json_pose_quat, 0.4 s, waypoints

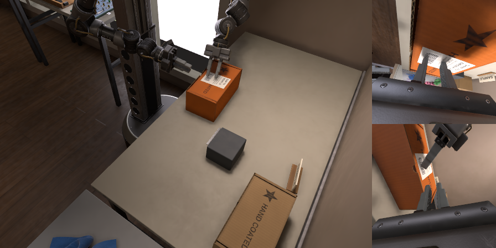R 337 -167 165, 97 15 -19, 19 3 98, 13. L 429 -109 134, 13 -61 -78, 98 20 0, 28. Base. Camera 840 -955 884, -35 54 -76, 83 55 1
{"right": {"position": [0.337, -0.167, 0.165], "rotation": [0.413, 0.501, 0.585, 0.485], "gripper": 0.013}, "left": {"position": [0.429, -0.109, 0.134], "rotation": [0.256, 0.596, 0.733, -0.206], "gripper": 0.028}, "base": [0.000, 0.000, 0.000]}

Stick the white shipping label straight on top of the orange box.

{"right": {"position": [0.338, -0.176, 0.171], "gripper": 0.040}, "left": {"position": [0.428, -0.093, 0.153], "rotation": [0.253, 0.596, 0.734, -0.206]}}
